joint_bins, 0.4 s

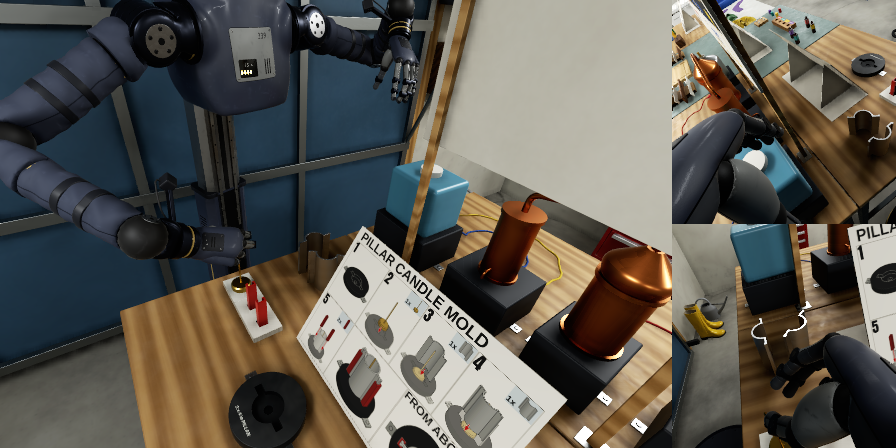R joints -8 62 -17 103 117 -62 -31, 323 -247 1031, -49 54 -69, 73 68 0, 20, tips 15 29 125, 24 64 125, 7 64 125, -10 40 66, -22 39 59. L joints 15 74 10 137 97 -79 25, 360 240 1295, -13 -22 -97, -87 50 0, 96, tips 15 12 123, 21 -106 124, 4 -106 125, -13 -107 122, -28 -104 102. Torso joints 908. Base. Camera 860 -591 1511, -50 66 -56, 77 64 7

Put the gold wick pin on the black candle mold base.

128 124 126 123 128 126 123 55 128 128 128 128 128 128 128 128 128 128 128 128 128 128 128 130 129 125 128 128 129 129 255 128 128 128 128 128 128 128 128 128 128 128 128 128 128 128 128 128 128 128
